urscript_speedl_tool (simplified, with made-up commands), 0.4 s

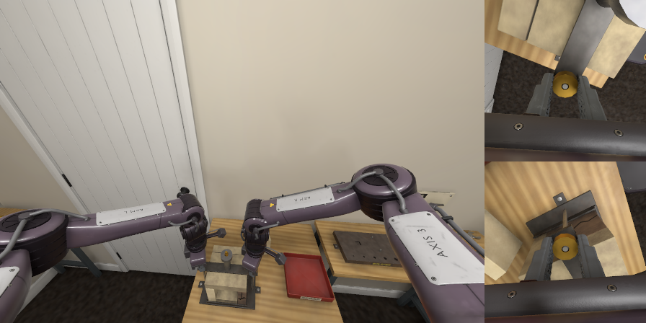R 44 644 313, 0 100 0, -44 0 -90, 28. L -152 644 330, 0 100 0, 24 0 -97, 28. Base. Camera 821, 0 51 86, 100 0 0

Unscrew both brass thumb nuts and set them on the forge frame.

right: speedl(in_tool([-0.001, -0.001, 0.000, 0.00, -0.01, -2.25]), a=5)
right: rq_move(220)
left: speedl(in_tool([0.001, -0.002, -0.003, 0.00, 0.00, -2.23]), a=5)
left: rq_move(220)
set_base([0.000, 0.000, 0.000])
